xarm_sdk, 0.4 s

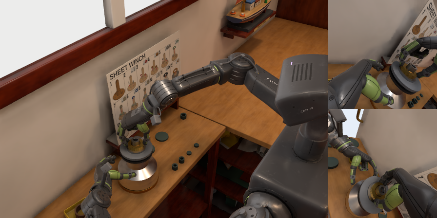R 541 27 178, 0 -2 -100, 85 53 -1, 46, tips 14 13 124, 24 74 125, 6 73 125, -10 40 60, -21 40 54. L 545 94 107, -11 -90 -42, -99 12 2, 88, tips 15 4 124, 24 -98 125, 6 -99 125, -10 -40 66, -22 -39 59. Base. Camera -53 669 979, 47 -64 -61, -81 -59 0
right.set_servo_cartesian([540.8, 27.2, 178.0, -179.2, 0.8, 122.1])
right.set_gripper_position(404)
right.move_thumb(14.2, 12.8, 124.2)
right.move_index(24.0, 74.0, 125.4)
right.move_middle(5.9, 73.0, 125.1)
right.move_ring(-9.6, 40.1, 59.9)
right.move_little(-21.0, 40.0, 54.0)
left.set_servo_cartesian([545.0, 94.1, 106.6, 177.5, -65.0, -94.4])
left.set_gripper_position(778)
left.move_thumb(15.3, 4.5, 124.2)
left.move_index(23.9, -98.0, 125.1)
left.move_middle(6.4, -98.7, 125.3)
left.move_ring(-9.8, -39.9, 65.8)
left.move_little(-21.6, -38.8, 59.4)
base.move(0.0, 0.0, 0.0)

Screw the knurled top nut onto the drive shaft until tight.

right.set_servo_cartesian([541.4, 27.4, 178.9, -179.7, 1.1, 104.3])
right.set_gripper_position(274)
right.move_thumb(17.8, 43.2, 118.0)
right.move_index(22.0, 58.7, 122.2)
right.move_middle(5.7, 59.9, 120.9)
right.move_ring(-9.6, 41.2, 57.3)
right.move_little(-21.0, 40.7, 51.9)
left.set_servo_cartesian([544.9, 93.9, 106.7, 177.5, -65.0, -94.4])
left.set_gripper_position(780)
left.move_thumb(14.8, 5.0, 124.2)
left.move_index(24.0, -98.8, 125.2)
left.move_middle(6.4, -99.2, 125.3)
left.move_ring(-9.9, -39.9, 65.7)
left.move_little(-21.1, -39.3, 59.2)
base.move(0.0, -0.1, 0.0)
